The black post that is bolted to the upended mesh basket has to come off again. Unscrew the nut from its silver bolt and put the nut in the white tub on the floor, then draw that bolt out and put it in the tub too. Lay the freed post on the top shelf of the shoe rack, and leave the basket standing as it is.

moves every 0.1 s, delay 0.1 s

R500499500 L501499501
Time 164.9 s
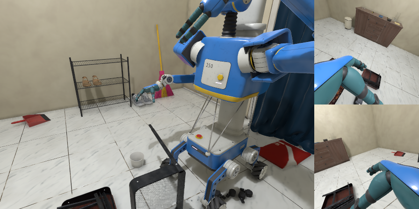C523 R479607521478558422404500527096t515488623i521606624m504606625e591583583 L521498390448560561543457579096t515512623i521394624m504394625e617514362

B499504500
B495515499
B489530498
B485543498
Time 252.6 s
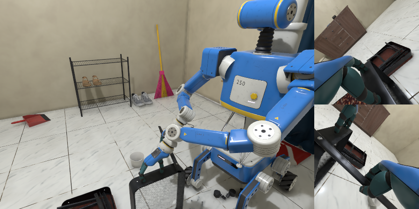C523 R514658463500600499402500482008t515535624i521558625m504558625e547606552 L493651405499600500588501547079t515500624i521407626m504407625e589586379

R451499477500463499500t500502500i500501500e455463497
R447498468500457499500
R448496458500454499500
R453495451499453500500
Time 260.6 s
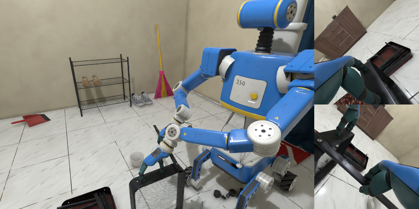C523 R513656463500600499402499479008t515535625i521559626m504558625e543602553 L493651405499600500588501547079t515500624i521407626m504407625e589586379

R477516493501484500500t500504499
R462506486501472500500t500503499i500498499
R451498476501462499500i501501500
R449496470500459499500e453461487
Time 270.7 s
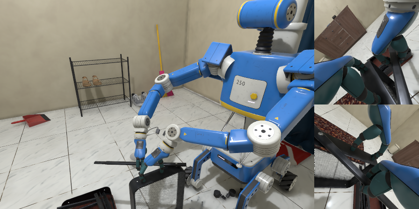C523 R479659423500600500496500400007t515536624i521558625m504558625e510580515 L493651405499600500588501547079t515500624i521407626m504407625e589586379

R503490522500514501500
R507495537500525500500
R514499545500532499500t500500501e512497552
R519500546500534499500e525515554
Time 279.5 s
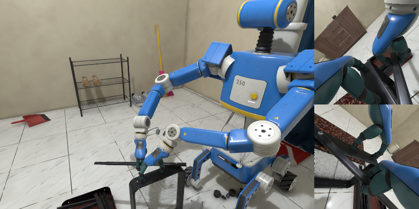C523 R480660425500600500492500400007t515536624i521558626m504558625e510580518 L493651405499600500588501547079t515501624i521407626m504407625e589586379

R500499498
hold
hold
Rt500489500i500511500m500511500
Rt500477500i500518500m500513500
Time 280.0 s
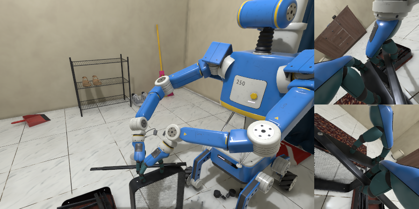C523 R479659421500600499500499400007t515536624i521558626m504558625e510581514 L493651405499600500588501547079t515501624i521407626m504407625e589586379

Ri500518500m500514500
Rt500488500m500511500
Rt500498500
hold
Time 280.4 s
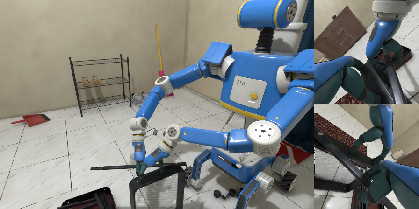C523 R479659421500600499500499400044t515515624i521576626m504573625e510581514 L493651405499600500588501547079t515501624i521407626m504407625e589586379

Rt500502500
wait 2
R501498500
R501496500
R500494500
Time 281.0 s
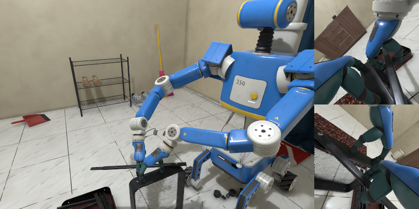C523 R480659421500600499500499400045t515517624i521577626m504577625e510581514 L493651405499600500588501547079t515501624i521407626m504407625e589586379

R500485500
R500467500
R500454502500501500500 L504500500500501499500
R500454505500503500500 L506487502500503499500
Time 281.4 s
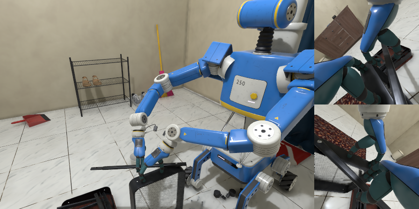C523 R480650421500600499500499400045t515517624i521577626m504577625e509578516 L493651405499600500589501547079t515501624i521407626m504406625e589586379

R502464513501507500500 L508478505501507499500
R503472520501511500500 L510475509501512500500i500499500m500500499
R503482527500515500500e501479531 L513483512500516500500m500499500e507491483
R503490532500518500500 L514491514500519500500
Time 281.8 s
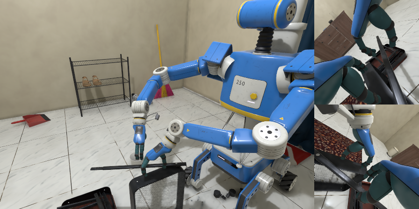C523 R480638427500600500489500401045t515517624i521577626m504577625e507568524 L497645408500600500593500536079t515500624i521406626m504406625e591584374

R504494535500519500500 L514495515500520500500
R504494535500520499500 L515496515500520500500
R504495535500520499500 L516496515500520500500
R503494534500520500500 L516497514501519500500
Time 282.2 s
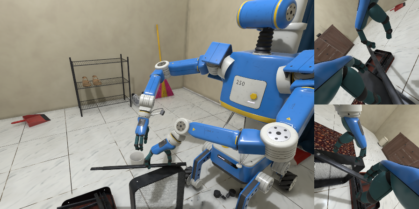C523 R481635440500600500464500407045t515517624i521577626m504577625e510562538 L502643414499600500599501511080t515500624i521406626m504405626e594582369

R503495535500519500500 L515497514501519500500
R503494535500520500500 L515496515500520500500
R504495535500520500500 L515496515500520500500e501489492
R504495535500520500500 L515497515500520500500
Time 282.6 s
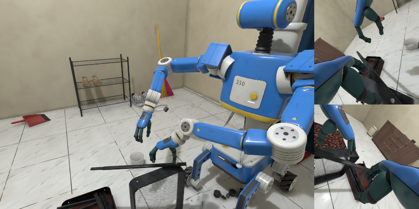C523 R482633456500600499438499422045t515517624i521577626m504577625e516557552 L508642420499600500598501481080t515500624i521406626m504405626e597579364

R503496529500516500500 L515499514500519500500
R502497516500509500500 L514502513500518500500
L511504510501514499500
L506503505
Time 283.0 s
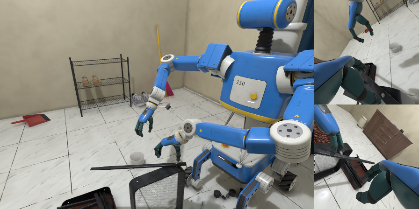C523 R483633463500600499427499431045t515517624i521577626m504577625e520555557 L513643425499600500592501460080t515500624i521406626m504405626e597576362

L502500501500502500500
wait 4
R501498500
R501498501
hold
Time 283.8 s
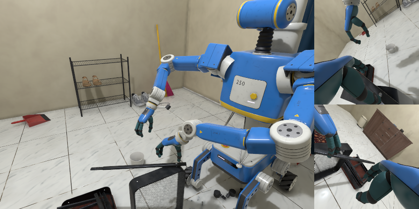C523 R483633463500600499427500431045t515517624i521577626m504577625e520555557 L514643426500600500590500456080t515500624i521406626m504405626e597576362

R501498500
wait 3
R501500500
R501503500e499504499 Le498501499
R501506500e499506499
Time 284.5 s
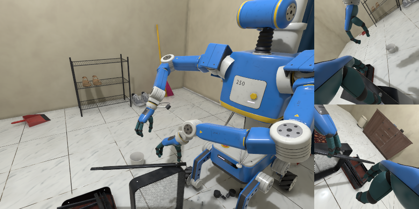C523 R483633463500600499427499431045t515517624i521577626m504577625e520555557 L514643425500600500590500456080t515500624i521406626m504405626e597576362

R501507500e499510499 L501498500e499504498
R501509500e500512500 Le499505498
R501512500e500515500 Le499507498
R500515500e500517499 Le498508497
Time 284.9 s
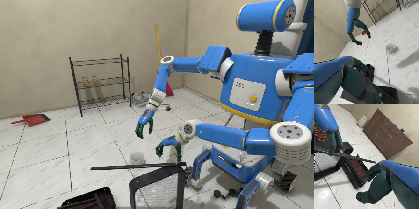C523 R483636463500600499427499431045t515517624i521577626m504577625e520558557 L514643426500600500590500456080t515500624i521406626m504405626e597577361

R500516500e500519499 L500498500e498508497
R501518500e500520500 Le498509496
R501519500e500521500 Le498509496
R501521500e500523499 Le498510496
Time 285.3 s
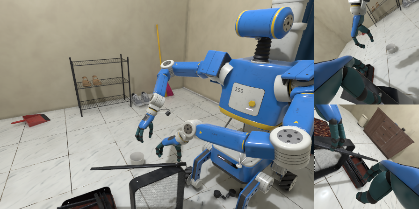C523 R483643463500600499427500431045t515517624i521577626m504577625e520565557 L514643426500600500590500456080t515500624i521406626m504405626e597580360

R501521500e500524499 Le498510497
R501522500e500525499 Le499511497
R500523500e500525499 Le499510497
R500524500e499525499 Le498510498
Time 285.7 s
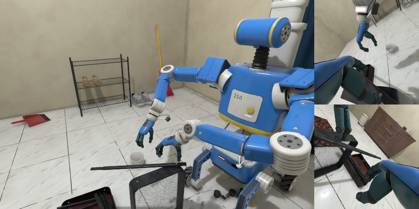C523 R483652463500600499427500431045t515517624i521577626m504577625e520574557 L514643426499600500590501457080t515500624i521406626m504405626e596584358

R500523500e499525499 Le498510498
R501523500e500525499 Le498511498
R501522500e500524499 Le499511498
R501522500e500523499 Le499510498
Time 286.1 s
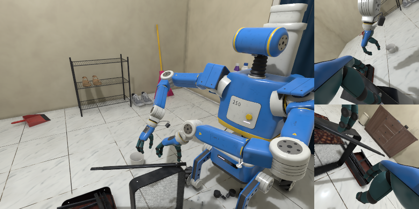C523 R483662463500600499427500431045t515517624i521577626m504577625e520583556 L514643426500600500590500456080t515500624i521406626m504405626e596588357

R500521500e499523499 Le499510499
R500520500e500522499 Le498509499
R500518500e500521500 Le498509499
R501515500e500520500 Le499510499
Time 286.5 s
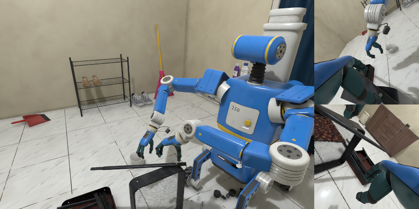C523 R483672463500600499427500431045t515517624i521577626m504577625e520594556 L514643426500600500590500456080t515500624i521406626m504405626e595593356

R501514500e500518500 Le499510499
R500511500e500515500 Le499509500
R500509500e499512499 Le499506500
R500507500e499510498 L501499500
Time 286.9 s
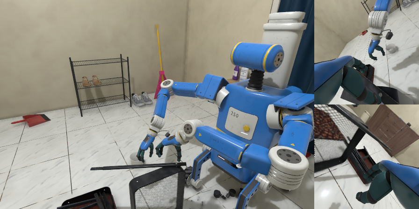C523 R483678463500600499427499431045t515517624i521577626m504577625e520600557 L514643426500600500590500456080t515500624i521406626m504405626e595596356

R501506500e500508500
L500499500
hold
hold
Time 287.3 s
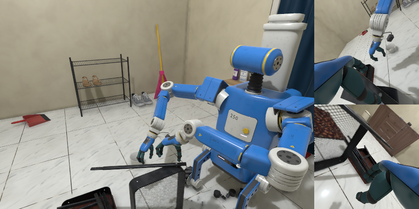C523 R483680464500600499427500431045t515517624i521577626m504577625e520602557 L514643426499600500590500456080t515500624i521406626m504405626e595597356

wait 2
Rt500495501i499506501m500492496 L501499500
Rt500485501i497517501m501475482
Rt500477500i495521500m501471466
Rt500477498i495519498m502476456
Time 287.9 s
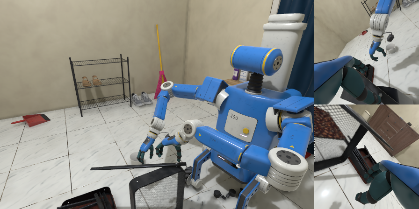C523 R483680463500600499427500431048t515512625i520584627m504567620e520602557 L514643426500600500590500456080t515500624i521406626m504405626e595597356

Rt500484497i497513496m501489470
Rm501497483
Rm500500493
Rm500500496
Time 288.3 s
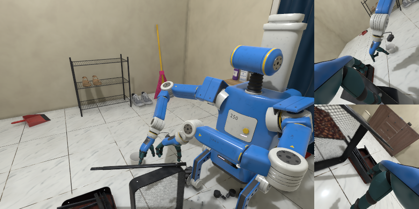C523 R483680463500600499427499431068t515489623i516602625m506543578e520602557 L514643426500600500590500456080t515500624i521406626m504405626e595597356

hold
R500499499t500508501i499496500 Lt500495500i500503500m500504500
R499498491494502498500t500517501i499489500 L501499500t500488500i500510500m500511500
R497498481487504497500t500517501 L501500500500501499500i500510500m500511500
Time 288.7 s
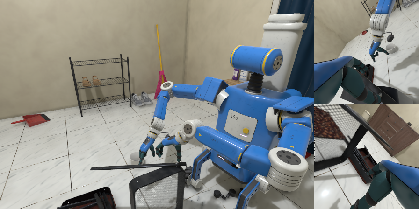C523 R483680463500600499427499431063t515492624i515598626m506543574e520602557 L514643426500600500590500456076t516498624i521407626m504407626e595597356

R496498475482504496500t500514501 Lt500490500i500510500m500512500
R497497474482504496500t500514500i500493499 L501500500t500497500i500503500m500505500
R498495475482504495500t500514500i500489500 Lt500497500i500504500m500504500
R499495475481503494500t500512500i500488500 Lt500499500i500501500
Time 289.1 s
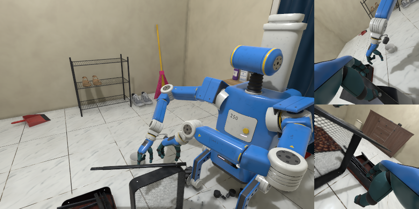C523 R482679453505597477423489437039t515511625i515587625m506543574e520607556 L514644426501600500590500456054t516488625i521418626m504419626e595597356

R499495477481502494500t500510500i500488500 Lt500492499i500506499m500504499
R501494478482502493500t500508500i500488500 Lt500498500i500502500m500502500
R502493479482502492500t500508500i500488500 Lt500492499i500506499m500503499
R502493480482502492500t500509500i500488500 Lt499503500i501499500m500499500
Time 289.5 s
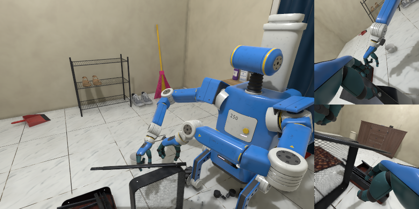C523 R482677443513588454420482443019t515523624i515572626m506543574e521614555 L514644426501600500590500456046t516483624i521422625m504422625e595597356

R504492482482501492500t501504499i501494499
R505492483482500491500t500502500i500496500
R506491485483499491500t500504499i501494499 Lm500499500
R506492486483498490500t501513496i502486496m500500497
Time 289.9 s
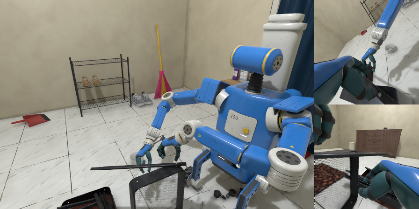C523 R484674435522572434417479449009t515529624i515564625m506543574e522620553 L514644426501600500590500456049t515485624i521421625m504421625e595597356

R507491488484498490500t500501500i500498500m500501500
R508492490484498489500t501507498i501493498m500500499
R510492492485497488500t499496502i499505502m500500502
R510492493485496488500t499496501i499505501
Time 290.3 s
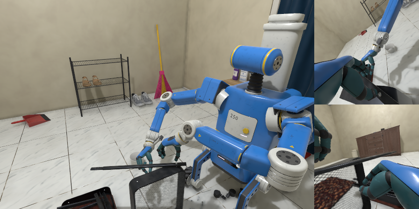C523 R487671430533552421415480451000t516536623i517556624m506544573e519619550 L514644426501600500590500456050t515486624i522421625m504421625e595597356

R511492495486495488500t499495502
R513493496486494487500
R513493498487493487500
R514493499487493487500
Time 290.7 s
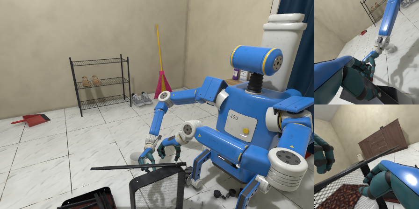C523 R492668428546530416416485448006t515531624i516561625m506544574e516616546 L514644426501600500590500456050t515486624i522421625m504421625e595597356

R514494501488493487500
R515495502488492486500
R515495503489491486500
R516496505490490487500
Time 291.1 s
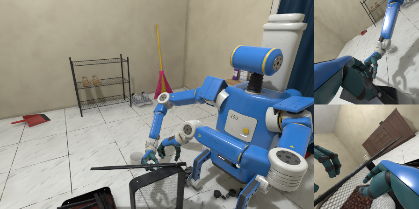C523 R497665429558507419419491442006t515531625i516561625m506544574e515618543 L514644426501600500590500456050t515486624i522421625m504421625e595597356

R517498506491490487500
R517498508491490487500
R515498508492490488500
R513499507494491490500
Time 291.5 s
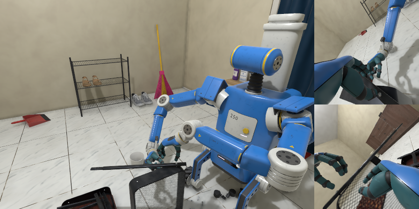C523 R504664432567486427426497432006t515531625i516561625m506544574e514621540 L514644426501600500590500456050t515486624i522421625m504421625e595597356

R509499505496493492500
R507499504497495494500
R504499503
hold
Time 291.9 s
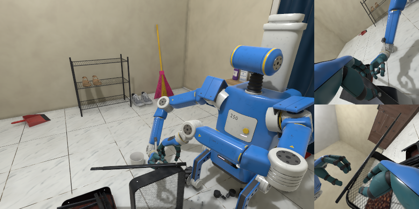C523 R508663434571474435433500426006t515531625i516561625m506544574e514623538 L514644426501600500590500456050t515486624i522421625m504421625e595597356

R501498500
R501498500500500500500
hold
L501500501
L501504501
L501508502
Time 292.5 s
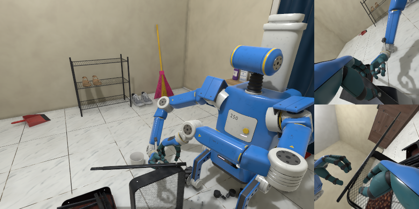C523 R508663434571474435433501426006t515531625i516561625m506544574e514623538 L514644426501600500590500456050t515486624i522421625m504421625e595597356

L501509501
L501507501
L501506500
L501507499
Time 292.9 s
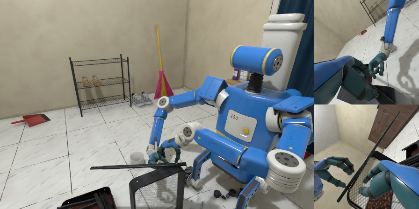C523 R508663434571474435433501426006t515531625i516561625m506544574e514623538 L514647426500600500590500456050t514486624i522421625m504421625e595599356

L500508499t501499500
L501509500
L501512500t502498501
L501515499499499497500t502497501
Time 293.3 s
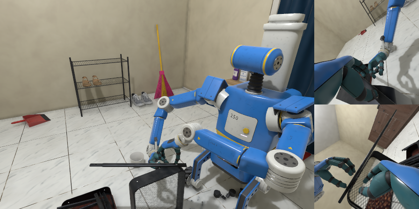C523 R508663434571474435433500426006t515531625i516561625m506544574e514623538 L514648426501600500590499456052t514488624i522421625m504421625e594599357

L500517499496499491500t503496501
L499518499495496489500
L499517496497488492500
L500514492499481498500t504495501
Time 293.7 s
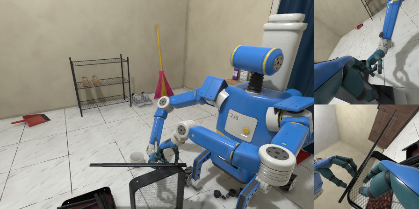C523 R508663434571474435433500426006t515531625i516561625m506544574e514623538 L513649426513599494590486459053t513488624i522421625m504421625e590597361

L501513491500477501500t504494501
L501513491501476502500t505493501
L501513490501476502500
L502513490501476502500t506492500e502504498
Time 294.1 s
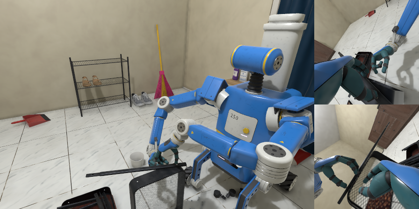C523 R508663434571474435433500426006t515531625i516561625m506544574e514623538 L513649424515599498598484487053t513489625i522421625m505421625e588596362

L503513491500477502500
L504512493500483504500t507491500
L504511497500493507500
L504511500500501509500t507491500m499501500
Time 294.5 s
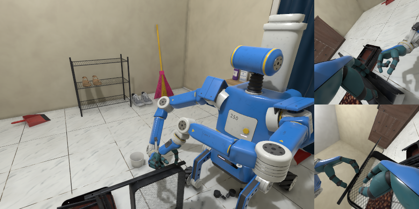C523 R508663434571474435433500426006t515531625i516561625m506544574e514623538 L513649421514599502598486512052t513487624i522421625m505420625e588595362

Lt507491500
hold
hold
R501499494500493500500t500502500i500501500 Lt507491500
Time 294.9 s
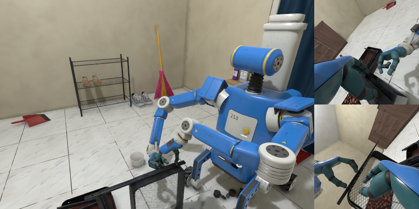C523 R508663434571474435433500426006t515531625i516561625m506544574e514623538 L513649422509600502599491510050t514486624i522421625m504421625e590596361

R502498489500486500500t500501500i500500501
R502496486500481500500
R503497487501481500500 Lm501500500
R503497486501482500500
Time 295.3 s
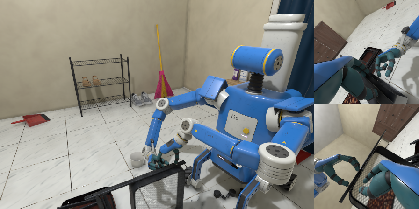C523 R509662431582474449447500415005t515532625i516562626m506543574e512623531 L513649422509600502599491509050t515486624i522421625m504421625e590596361

R503497486500482500500i500500499
R503497486500482500500 L502514499499499502500
R503497486500481500500
R504497486500482500500 Lm499501500
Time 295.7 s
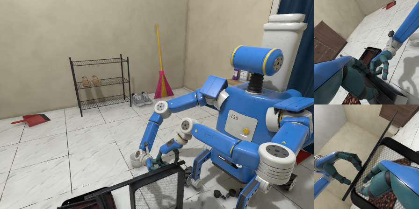C523 R511661427592474470469500405005t515532625i516561625m506543574e509624518 L513649422509600501599491510050t516486624i522421625m505420625e590596361

R505497486500482499500
R509496489500483499500
R512496491500484500500
R514496494500485500500
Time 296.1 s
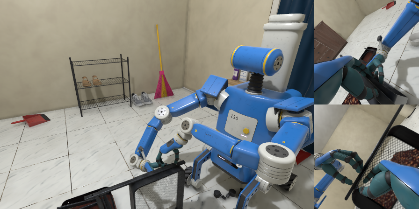C523 R514660423596474493493500400005t515532625i516561625m506543574e509626503 L513649422509600501599491509050t515486624i522421625m504420625e589596361

R514496494500485500500
R515495496500487500500
R514496498500491500500 Lm499501500
R509497500
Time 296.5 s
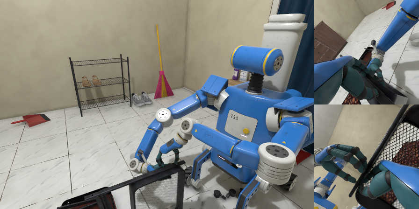C523 R519658422596474511511500401005t515532625i516561625m506543574e510626494 L513649422509600501599491509050t515486624i522421625m504420625e589596361

R504499500 Lt505491499
hold
hold
Rt502505500i500497500 Lt506491500
hold
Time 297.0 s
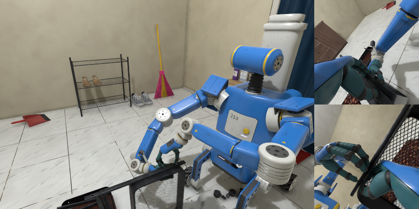C523 R521658422596474513513500401004t514533624i516561625m506543574e510625493 L513649422509600501599491509050t515486624i522421625m504420625e589596361

Rt502506500i500497500
Rt501505500i500496500 Lm500501500
Rt501505500
Rt501502499i500501500
